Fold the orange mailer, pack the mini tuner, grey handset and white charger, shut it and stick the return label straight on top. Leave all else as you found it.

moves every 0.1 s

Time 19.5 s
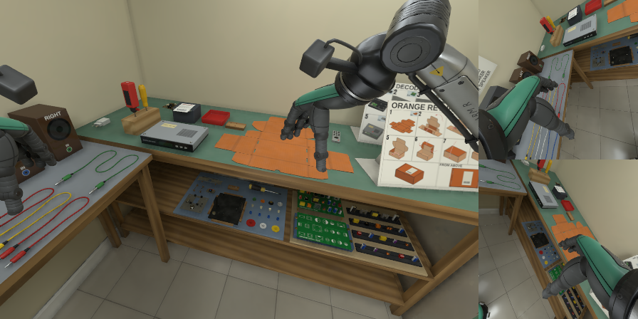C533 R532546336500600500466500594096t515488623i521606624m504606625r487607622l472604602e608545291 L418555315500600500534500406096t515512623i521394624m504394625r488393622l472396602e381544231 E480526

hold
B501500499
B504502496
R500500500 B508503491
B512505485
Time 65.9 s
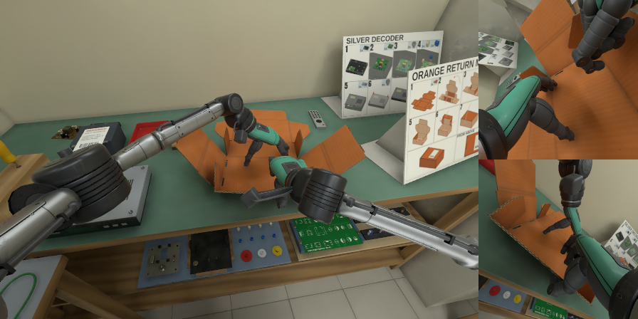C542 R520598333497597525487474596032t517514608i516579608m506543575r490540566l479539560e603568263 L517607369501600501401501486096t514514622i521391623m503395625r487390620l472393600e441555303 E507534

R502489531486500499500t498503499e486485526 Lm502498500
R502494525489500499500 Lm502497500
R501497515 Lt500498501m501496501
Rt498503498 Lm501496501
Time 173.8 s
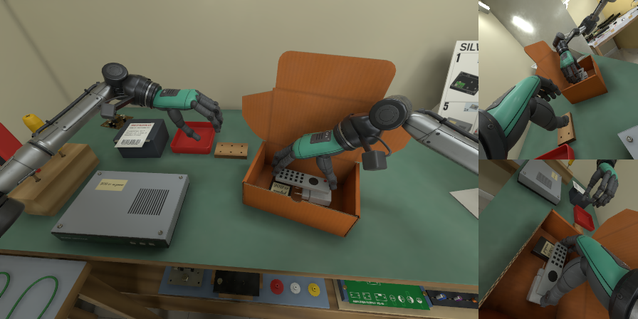C544 R535592331500600500407500537096t516477618i521612622m504612623r488605622l472603603e611556260 L477574356550587496414550507049t515485625i520421625m504421625r487421622l473419609e404558287 E507534

R500516500t498507501i499483505m501495501
R500510500t498506501i499485505
Rt498508502i499483505
Rt498510503i499479506m500492501
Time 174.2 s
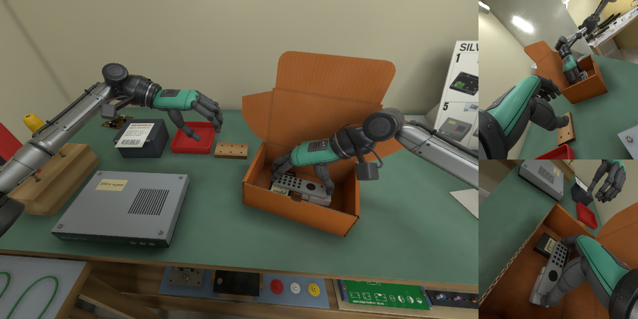C544 R534598331500600501407500537096t516477617i521613621m505613623r488605622l472603603e610557260 L477574356550587496414550507049t515485625i520421625m504421625r487421622l473419609e404558287 E507534

Rt498511503i499477506
Rt498512504
Rt500510504i499484505m500494501
R500501500t499503501i500496501m500499500
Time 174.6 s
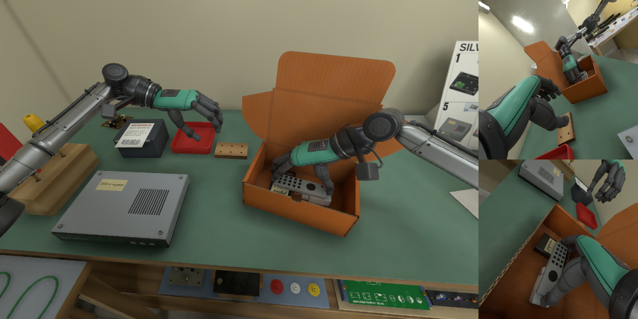C544 R534598331500600501407499537096t516477617i521612621m504612622r488605622l472603603e610557260 L477574356550587496414550507049t515485625i520421625m504421625r487421622l473419609e404558287 E507534

R500502500t500500499i500501500m500501500r500501500
Rt499499499i500501499m500501499r500502500l500501499
Rt499498499i500501499m500502499r500503499l500502499
Rt500497498i500503498m500502498r500503498l500503498
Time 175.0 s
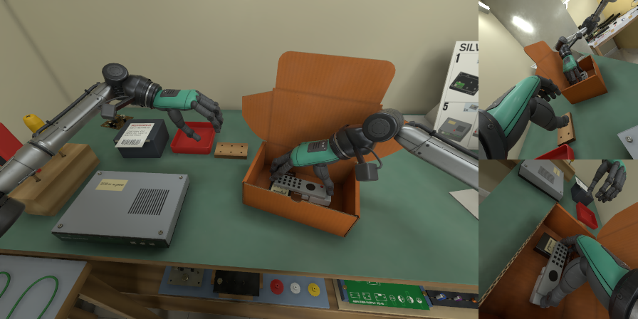C544 R534598331500600501407499537096t516475616i521615620m504614621r488607622l472602603e610557260 L477574356550587496414550507049t515485625i520421625m504421625r487421622l473419609e404558287 E507534

Rt501494496i500508494m500507495r500508495l500506496
R501501499t499493494i500511490m500508494r500514491l500515488
R501496499t499497497i500511489
R500477498t499502501i500506494r500508494l499511491
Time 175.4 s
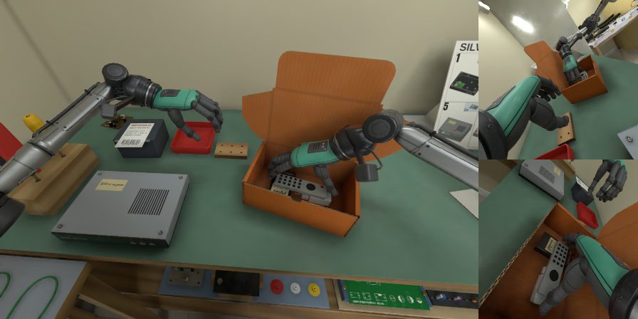C544 R535598331500600501407500537096t515468611i521623613m504622616r488620614l472614595e610557260 L477574356550587496414550507049t515485625i520421625m504421625r487421622l473419609e404558287 E507534

R499456495t500503502i500499500l499505495
R498439490t500502502i500496503
R498438488t500501500r500501500
R499459491e502483505
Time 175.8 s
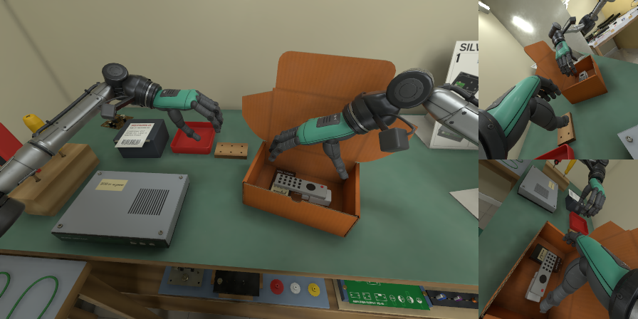C544 R534577328500600501407500537096t515471613i521622613m504623615r488623611l472616593e612551261 L477574356550587496414550507049t515485625i520421625m504421625r487421622l473419609e404558287 E507534

R499485496499500500500
R500499500
hold
hold
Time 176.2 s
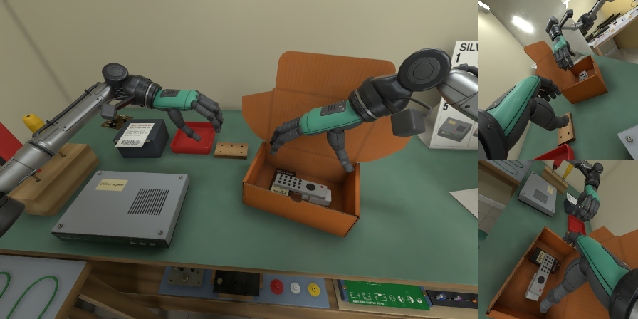C544 R534573327500600500407500537096t515472613i521622613m504623615r488623611l472616593e612549262 L477574356550587496414550507049t515485625i520421625m504421625r487421622l473419609e404558287 E507534

hold
R506486486502512502500i500498502m500496503r500496503l500496503 L514500488500505500500t500497500i501503500m500503500r500504500l499503500
R512473473503523505500t500505504i500492506m500490507r500490507l500491507 L528501476500509500500t500495500i501505500m500505500r500505500l499504500
R515465468504529506500t500509506i500489508m500487508r500487508l500489508 L537500469501512500500t500495500m500505500r500505500l500504500
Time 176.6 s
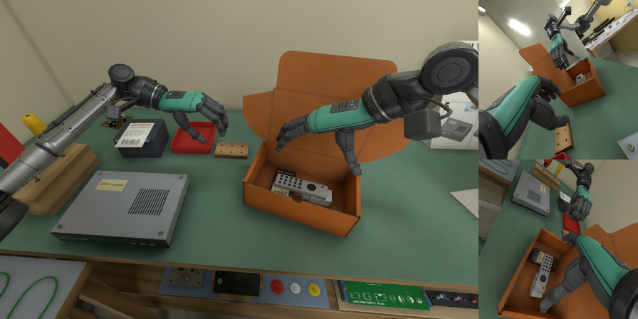C544 R536568322498600503414497551096t515473614i521619616m504619618r488619614l473610598e617546255 L482575351549587492414550513044t515483625i521423625m504424625r487424622l472421609e406559287 E507534

R513465473504529506500i500487508m500487507r500487507l499490506 L537500469501512500500t500499500i500501500m500501500l500504500e509504505
R509466484505529505500t500506503i500487506m500487504r500488504l500491505 L536501470500513500500t501494499i499503500m500502500e512503506
R506467495505529504500t500506503i500486504m500488502r500489502l500490505 L533502473499512500500t500498500i500502500e513504506
R505466500504529503500t500508504i500489502m500489501r500489501l500488504 L521500483t500494499i500503500
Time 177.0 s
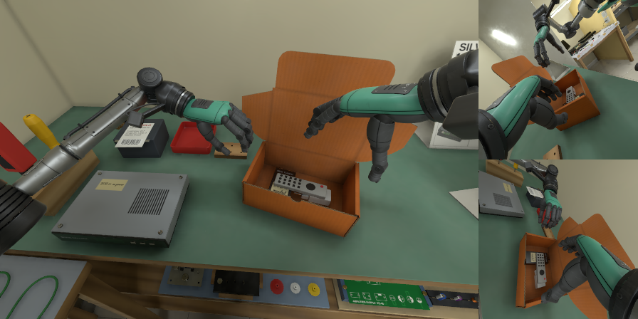C544 R540556315493599511437487577096t515482620i521605624m504604625r488604621l473597606e623540245 L495575341548587486417550526037t515478624i521426625m504427625r487427622l472425609e410561290 E507534

R504466501504529503500t500508504i500491501m500488500r500488500l500489502 L508500493500503500500t500501500i500501500
R503466505505529503500t500511503i500490500m500488500r500488500l500490501
R501466510506529502500t500511502i500488500m500488500r500488500l500496500
R500465518507530501500i500489500m500488500r500488500l500495500
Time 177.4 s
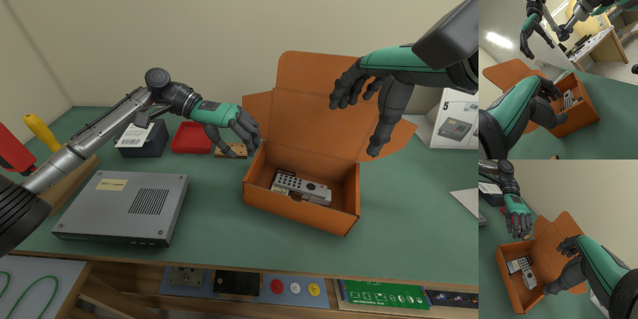C544 R542542317495598520474479594082t515493624i521591625m504589625r488589622l473583609e620536253 L499575337547587483418550530035t515478624i521428625m504428625r487427622l472425609e411561290 E507534

R498464524507530500500t500509500i500488500m500488500r500488500l500496500
R497465528507529500500t500511500i500494500m500495500r500495500l500496500e467476544
R496466531506528499500t500510500i500495500m500496500r500496500e467467537
R496470538505525499500t500510500i500496500e470460527
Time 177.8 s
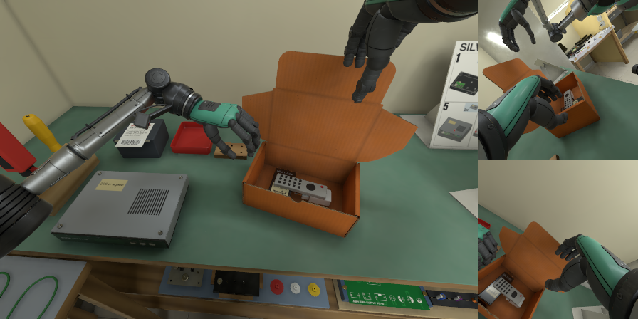C544 R542528327505595530513470594058t515505625i521579625m504577625r488578622l473578609e608526270 L499575338547587483418550530035t515478624i521428625m504428625r487427622l472425609e411561290 E507534

R496477542504520499500t500510500e472463520
R498487530503512499500t500501500m500499500e481479512
Rt500509499i500494499m500497499e492493505
Rt500504500i501500500m499500500
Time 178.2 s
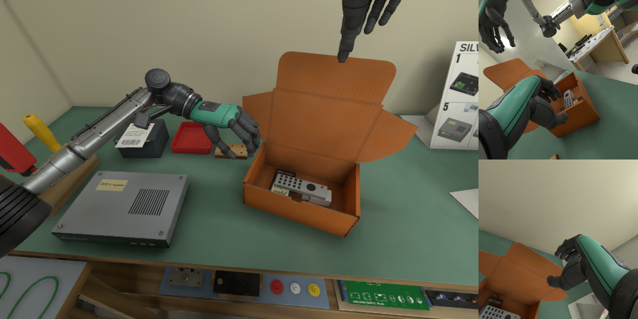C544 R541520341513594532535465587047t515513625i521575625m504575625r488576622l473578609e600516276 L499575338547587483418550530035t515478624i521428625m504428625r487427622l472425609e411561290 E507534

Rt500508499i500498500m500499500
R500499500t500501500i500503500m500501500
Rm500501500
Ri500502500
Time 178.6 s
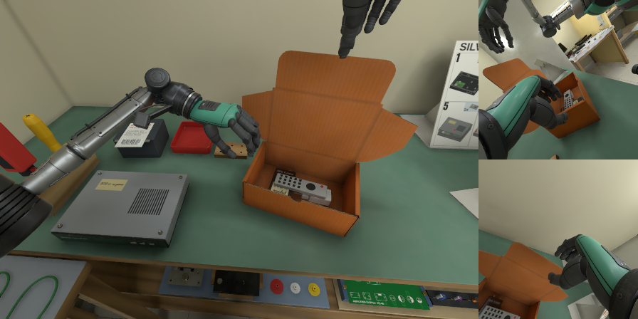C544 R541520341513594533535465587040t515520624i521574625m504575625r488576622l473578609e600516276 L499575337547587483418550530035t515478624i521428625m504428625r487427622l472425609e411561290 E507534

R499500502 L499500501500499500500 B499500498
R497500504500499500500t500499500 L497500503 B497501496
R495500506500498500500 L495500504500498500500 B495502493
R492499508500497500500 L493499505500498500500 B494502490
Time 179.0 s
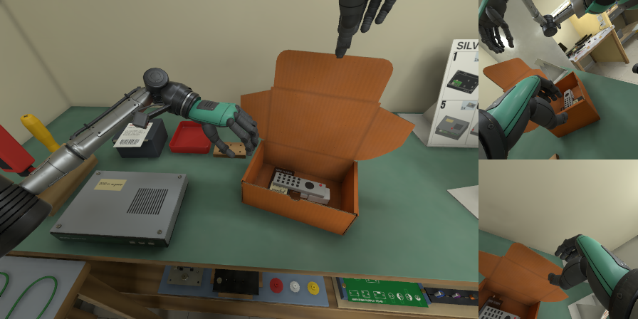C544 R540520343513594532534465587041t515519624i521575625m504575625r488576622l473578609e599516276 L498575339547587484418550528035t515478624i521428625m504428625r487427622l472425609e411561290 E507534

R490499511500497500500 L491499507500497500500 B492502486
R490499514500497500500 L490499509500497500500 B490503484
R489500516500497500500 L489500511500496500500 B488504482
R485499516500496500500 L486499511500496500500 B487505480
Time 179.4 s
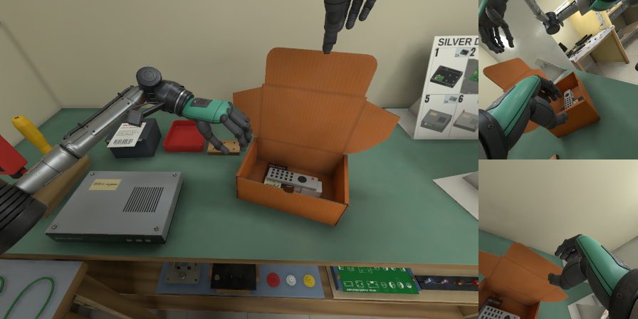C544 R535520348511594533530465589042t515519624i521575625m504575625r488576622l473578609e595516279 L494575342548587486417550525035t515478624i521428625m504428625r487427622l472425609e409561289 E507534

R483499517500495500500 L484500511500496500500 B486505478
R483499519501495500500 L484500512500495500500 B485505476
R483500520501495501500e487498507 L485500512500495500500 B485505476
R483500520500495501500e486497507 L484499513500495500500 B485505475
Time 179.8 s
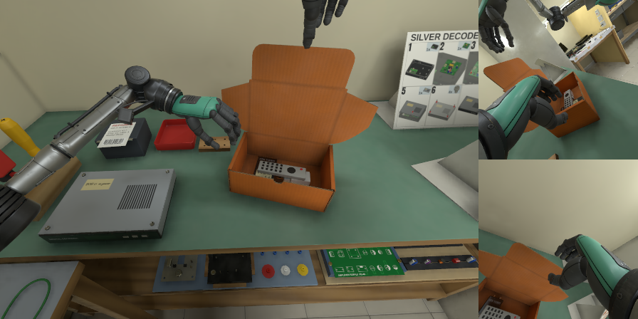C544 R529520356509594533524466591042t515519624i521575625m504575625r488576622l473578609e590516282 L488575347549587489416550519035t515478624i521428625m504428625r487427622l472425609e408560288 E507534

R483499519500495500500e485497507 L483499512500495500500 B485505476
R482500518501495500500e485498507 L483500512500495500500 B485505476
R482499517501496500500e484499507 L484499511501496500500 B485505477
R483499516501496500500e484500507 L485500509500496500500 B486504478
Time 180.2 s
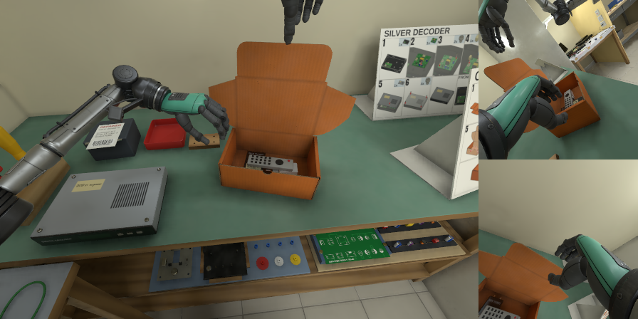C544 R521520364507594534518466592042t515519624i521575625m504575625r488576622l473578609e583515285 L481575353550587492415550514035t515478624i521428625m504428625r487427622l472425609e406559288 E507534

R484500515500496500500e485500506 L486500509500496500500 B487504480
R487499513501496500500 L487499508500496500500 B489504482
R488500511501497501500 L489500507500497500500 B490503484
R489500509500497500500 L490500506500497500500 B492502487
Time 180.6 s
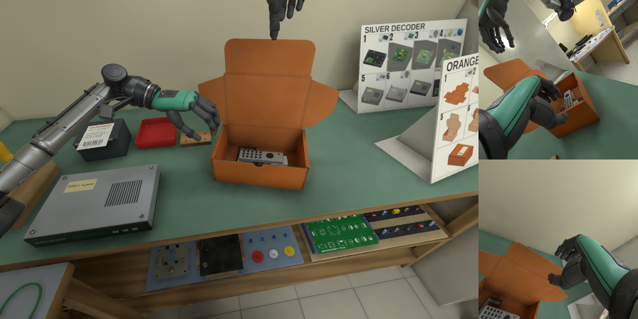C544 R515520369505594534513465593042t515519624i521575625m504575625r488576622l473578609e578515287 L476575356550586495414550509035t515478624i521428625m504428625r487427622l472425609e405558287 E507534

R492500507500498500500 L493500504 B494502490
R495499505 L496500503 B496502493
L497501502 B497501496
L499500501500499500500
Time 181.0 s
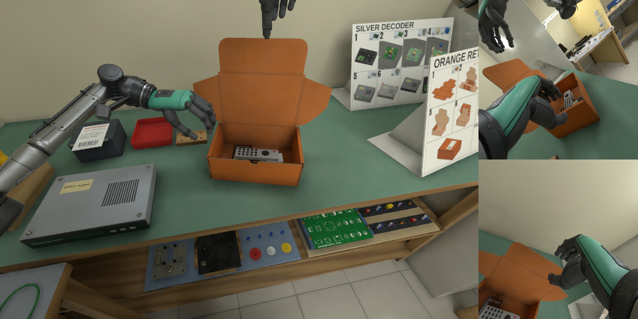C544 R513520371505594534511465593042t515519624i521575625m504575625r488576622l473578609e575515288 L473575357550586496414550508035t515478624i521428625m504428625r487427622l472425609e404558287 E507534

hold
hold
R500500500
hold
hold
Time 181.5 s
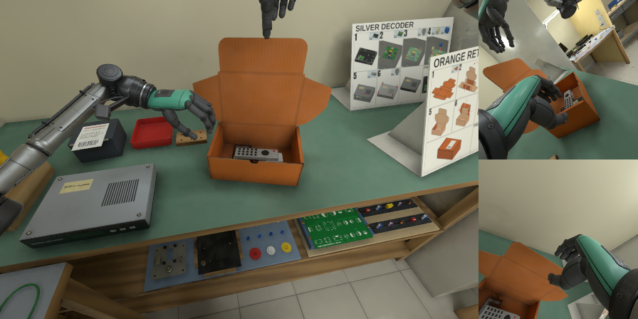C544 R513520371504594534511465593042t515519624i521575625m504575625r488576622l473578609e575515288 L473575357550587496414550507035t515478624i521428625m504428625r487427622l472425609e404558287 E507534

hold
R501510515t500503500i500498500m500498500r500497500l500498500 L501515499
R502520528500499500500t500505500i500495500m500495500r500495500l500496500 L501530498
R502529525499499500500t500505500r500495500l500496500 L501532498
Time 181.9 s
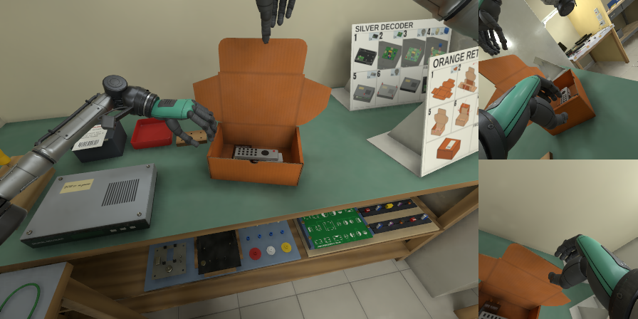C544 R513524377504594534511466593037t515521624i521573625m504573625r488573622l473576609e573517289 L473581357550587496414550507035t515478624i521428625m504428625r487427622l472425609e404560286 E507534

R501528512t500504500i500496500m500495500r500495500l500496500 L500520500
R501518502t500504500i500496500m500495500r500495500l500495500 L500509500
R501507499t500504500i500496500m500495500r500495500
Rt500504500i500496500m500495500r500495500l500495500
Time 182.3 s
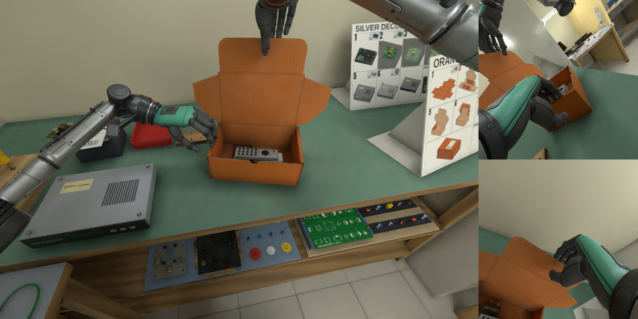C544 R513531380504594534511466593025t515526624i521567625m504566625r488566622l472570609e573521290 L473586357550586497414550507036t515478624i521428625m504427625r487427622l472425609e405562285 E507534

Rt500504500i500496500m500495500r500495500l500495500 L500501499
Rt500504500i500496500m500495500r500495500l500495500
Rt500504500i500495500m500495500r500495500l500494500 Lm501500500
Rt500504500i500495500m500495500r500495500l500494500
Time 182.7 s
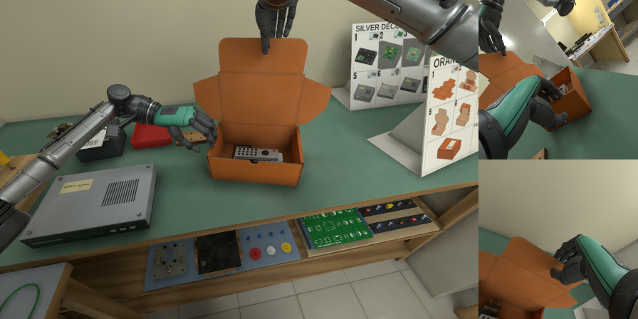C544 R513532380504594534511466593016t515531624i521562625m504561625r488561622l472564609e574521290 L473586357550586497414550507036t515478624i521428625m504427625r487427622l472425609e405562285 E507534

Rt500505500i500495500m500495500r500495500l500494500
Rt499505500i500495500m500495500r500495500l500494500 Lm500501500
Rt499505500i500495500m500495500r500495500l500494500
Rt500505500i500495500m500495500r500495500l500495500
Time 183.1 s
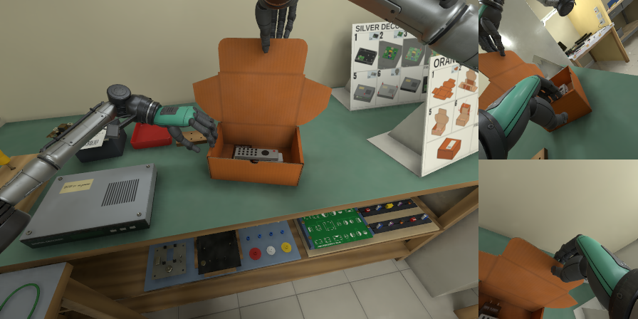C544 R513532380504594534511466593004t515536625i521556626m504554625r488554622l472556610e574521290 L473586357550586497414550507036t515478624i521428625m504427625r487427622l472425609e405562285 E507534

Rt500501500i500495500m500496500l501499499
R500500500t501507498i500497499m500499499r500497499l501498499 Li501500500
R500500500502500500500t502519493i499493497m501497498r500497498l501498499 Li501500501
R500502496509501499500t503529487i499488494m501494496r500496498l500499500
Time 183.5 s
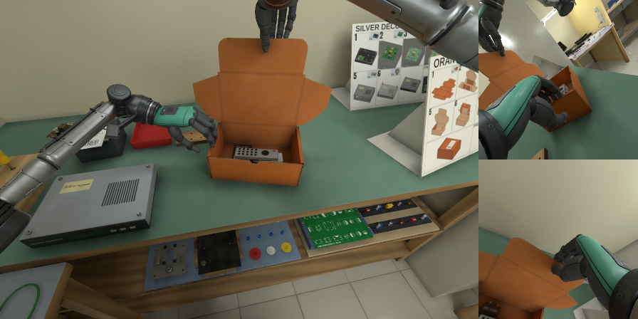C544 R513531379504593536510464593000t515537625i521552625m504552625r487553622l472555609e574521290 L473586357550586497414550507036t515478624i521427626m504427625r487427622l472425609e405562285 E507534

R500503492516501498500t504531485i499487493m501493496r501495498l500498500 Lm500502500
R499504490520500498500t504531486i499487494m500492496e521509494
R499505490521500498500t504530486l501496499e519509494
R499506490522501498500r501494497l501495498e516511495
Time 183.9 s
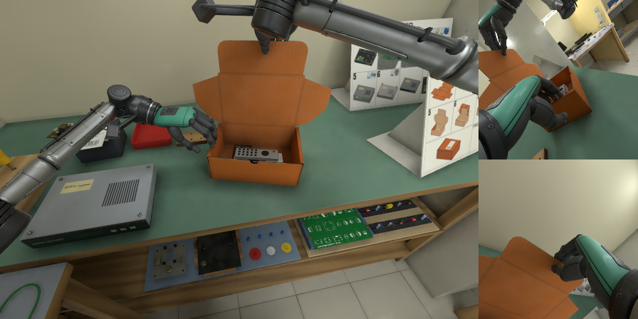C544 R513532376507580560508440580000t515539624i521552625m504552625r488554622l472557610e581524288 L473586357550586497414550507036t515478624i522427626m504428625r487427622l472425609e405562285 E507534

R499507490522501498500i498486493l501494498
R499509490522501498500r501493497 Li499500499
R500511489522501498500
R500514488522501498500
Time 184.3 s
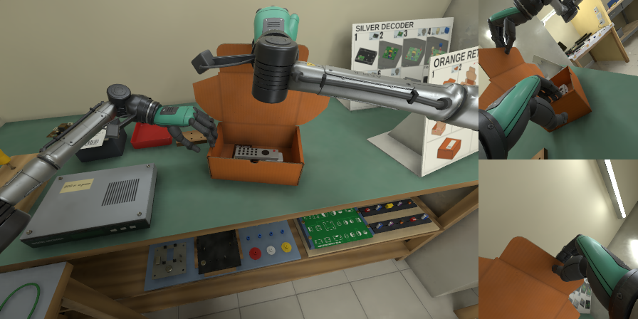C544 R512533372509558581505419558000t514539624i517553625m503552625r488554623l471556610e586529286 L474586357550586497414550507036t515478624i521427625m504427625r487427622l472425609e405562285 E507534

R500517487522501498500e504516498
R500521487522501499500e501517499 Li500501500
R500524487521501499500t504528487i502484493m501491495
R500528489520500499500
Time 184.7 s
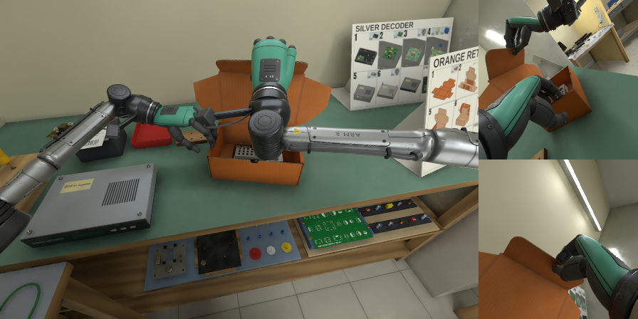C544 R511538367511535593503406535000t515539624i517552624m503552625r488553622l471555609e587536286 L474586357550586497414550507036t515478624i521427625m504427625r487427622l472425609e405562285 E507534

R501530492520500499500
R501533496520500499500e489522502 Li501501500
R502532500518500499500l501499500
R501522502511500499500
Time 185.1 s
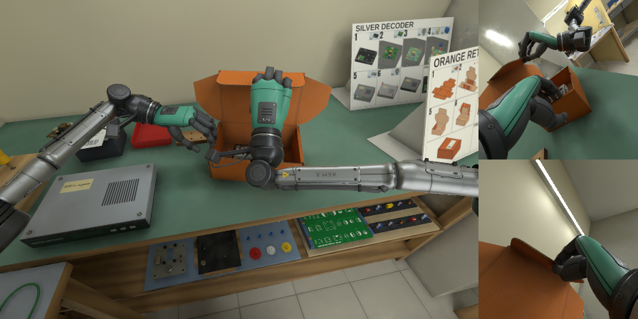C544 R511549364511506599500400506000t515539624i517551624m503551624r488551621l472552609e583544286 L474586357550586497414550507036t515478624i521427625m504427625r487427622l472425609e405562285 E507534

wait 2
Li500501500
R502502501
Rt501516495i502492497m501496499r500498499
R502501501t499500500i500499500m500499500r500499500 Li499501500
R501500501t500499500i499501500m500501500r500501500l500501500
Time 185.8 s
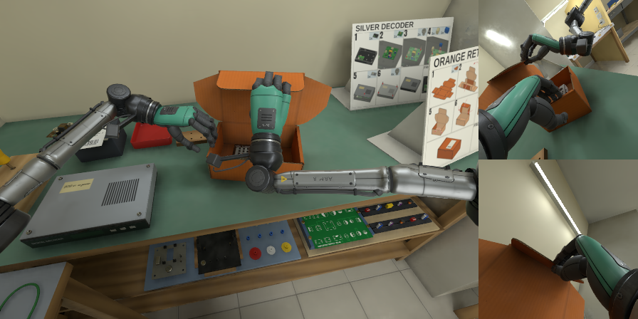C544 R511550364511505599500400505000t515537625i518551624m504551625r488551621l472552609e582546286 L473586357550586497414550507036t515478624i521427625m504427625r487427622l472425609e405562285 E507534

Rt500499500i499502500m500502500r500502500l500502500
Rt500499499i499502499m500503499r500503500l500503500
Rt500498500i500502500m500503500r500503500l500504500
Rt500493500i500510500m500510500r500511500l500509500
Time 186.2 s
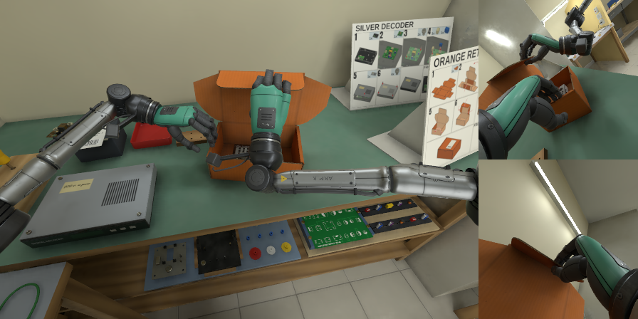C544 R511550364511505599500400505004t514535624i516555624m503555624r488554621l472555609e582545286 L473586357550586496414550507036t515478624i521427625m504428625r487427622l472425609e405562285 E507534

R501501501t500488500i502517500m500515500r500517500l500514501
R500499494t501487500i503520500m500521500r500522499l500517501
R499496480i505518500m501517500r500515499l499511500 Li501501500
R503493470497497501500i504506501m501508500r500504500l500508499e517494493 L499491500498498500500
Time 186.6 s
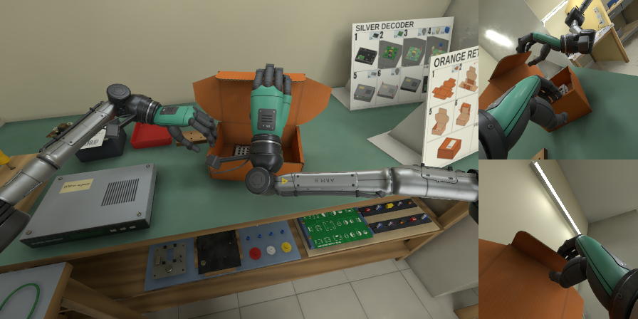C544 R511549361511505599500400505039t515522625i520576625m504576625r488576621l472573610e583546286 L473586356550586496414550507036t515478624i521427625m504428625r487427622l472425609e405562285 E507534

R512494469492493503500i502497501m500498501r500497501e531489486 L498474501496495499500
R525494472486488505500i500494501m500494501l501503500e548484474 L495464502493489498500m500501500
R537497474480484506500r500496500l501500500e563480458 L492472502489482496500m500499500
R544497476477481507500l500498500e569476442 L490483502485476495500i499499500
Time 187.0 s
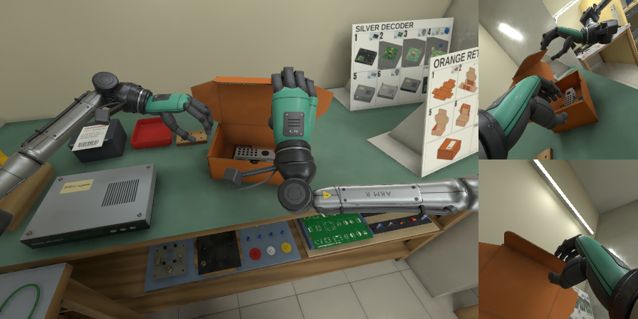C544 R519548349496524597503403524038t515521625i521574626m504574626r488574622l473577609e601540276 L472575357553585496416553490035t515478624i522428625m504428625r487427622l472425609e400560282 E507534

R546498478476480508500e565475428 L489489503483474494500
R544498481476482511500e552479424 L488489503483473493500
R541499487477487514500r500501500e537484431 L488490503483473493500
R536500494479494518500 L488491503483473493500
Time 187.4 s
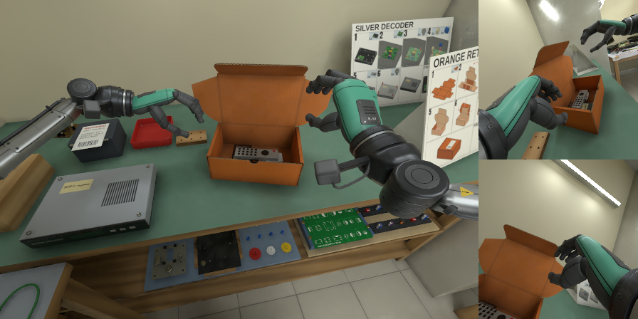C544 R535549341468551580507417555037t515521625i521573626m504573626r488572622l472575609e623531248 L467571359562578498432552448036t515478624i521427625m504428625r487427622l472425609e390557273 E507534

R533500504480502522500 L489491504483474494500e478480479
R530501510481507524500 L489491504483474494500
R530502512481510524500 L489491504483473494500
R530502512481511524500 L490491503483473494500
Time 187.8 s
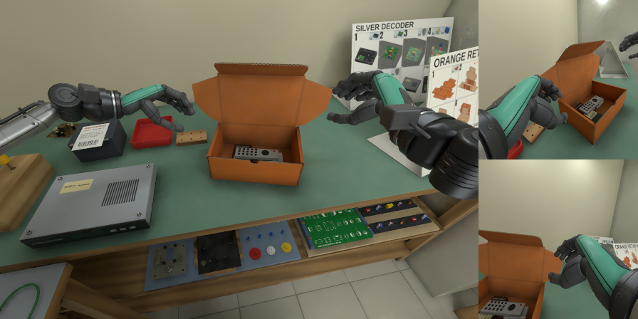C544 R548550343455559567534441574037t515521625i521573626m504573626r488573622l472575609e626530238 L463567360568573505462541417036t515478624i521427625m504428625r487427622l472425609e382549265 E507534

R529502511481510524500 L490491502483474494500
R528503512481510524500 L490491502483474494500
R528503513481510524500 L489491503483474494500
R525503518483507522500 L490490505483474493500
